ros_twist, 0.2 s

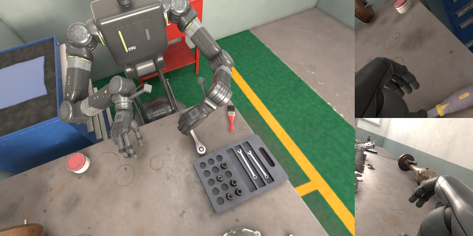R 567 -159 229, 63 4 -77, 69 -47 55, 52, tips 15 13 124, 23 80 125, 6 80 125, -10 40 66, -22 39 60. L 491 68 90, -6 -2 -100, -2 100 -2, 35, tips 15 -22 124, 21 -72 125, 4 -72 125, -12 -73 122, -27 -75 109. Camera 826 -71 773, -49 13 -86, 38 92 -7

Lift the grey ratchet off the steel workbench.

right_twist: {linear: {x: -0.001, y: 0.001, z: -0.005}, angular: {x: -0.03, y: 0.01, z: 0.00}}
right_gripper: {position: 0.052}
right_thumb: {thumb_x: 0.000, thumb_y: 0.000, thumb_z: 0.000}
right_index: {index_x: 0.000, index_y: 0.000, index_z: 0.000}
right_middle: {middle_x: 0.000, middle_y: 0.000, middle_z: 0.000}
right_ring: {ring_x: 0.000, ring_y: 0.000, ring_z: 0.000}
right_little: {little_x: 0.000, little_y: 0.000, little_z: 0.000}
left_twist: {linear: {x: 0.002, y: -0.002, z: -0.018}, angular: {x: 0.09, y: -0.05, z: -0.11}}
left_gripper: {position: 0.035}
left_thumb: {thumb_x: 0.000, thumb_y: 0.000, thumb_z: 0.000}
left_index: {index_x: 0.000, index_y: 0.000, index_z: 0.000}
left_middle: {middle_x: 0.000, middle_y: 0.000, middle_z: 0.000}
left_ring: {ring_x: 0.000, ring_y: 0.000, ring_z: 0.000}
left_little: {little_x: 0.000, little_y: 0.000, little_z: 0.000}
